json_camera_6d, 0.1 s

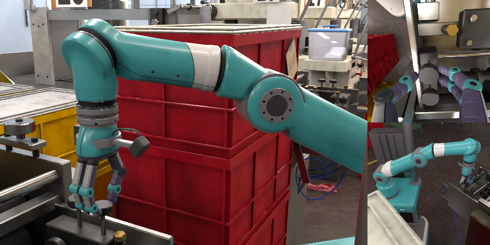R -125 121 628, 0 97 25, -51 21 -84, 30, tips 0 -23 122, 10 22 124, -10 21 123. Camera 1285, 0 -97 -25
{"arm": {"position": [-0.125, 0.121, 0.628], "rotation": [0.863, 0.126, -0.490, -0.506, 0.211, -0.837], "gripper": 0.030, "thumb": [0.000, -0.023, 0.122], "index": [0.010, 0.022, 0.124], "middle": [-0.010, 0.021, 0.123]}}

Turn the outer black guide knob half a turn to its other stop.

{"arm": {"position": [-0.125, 0.121, 0.628], "rotation": [0.863, 0.126, -0.490, -0.506, 0.211, -0.836], "gripper": 0.034, "thumb": [0.000, -0.025, 0.122], "index": [0.010, 0.024, 0.123], "middle": [-0.010, 0.023, 0.123]}}
